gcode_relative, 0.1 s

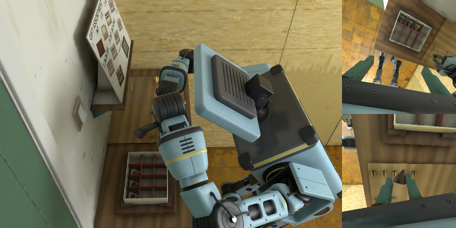R 446 -208 113, 9 2 -100, 97 21 10, 30. L 452 112 371, 3 -16 -99, 11 -98 16, 110. Camera 473 722 1150, -4 -69 -72, -100 7 -1

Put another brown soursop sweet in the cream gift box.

T1 G91 G1 X17.7 Y20.3 Z0.1 A-0.4 B0.5 C-2.1 S25.7
